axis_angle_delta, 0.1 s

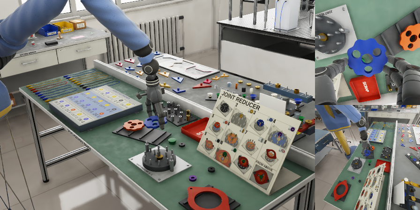R 297 -878 129, 5 -4 -100, 79 61 2, 99, tips 0 -65 177, 15 62 178, -15 52 178. Base. Camera -1157 -1422 905, 85 32 -41, 32 -94 -6

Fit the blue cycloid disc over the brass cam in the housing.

position: -1.4 -0.5 0.2; rotation: 0.01 0.06 1.00 9.0; gripper: 8.5; thumb: 0.0 1.2 0.0; index: 0.0 -0.9 0.0; middle: 0.0 -1.0 -0.1
base: 0.0 0.0 0.0
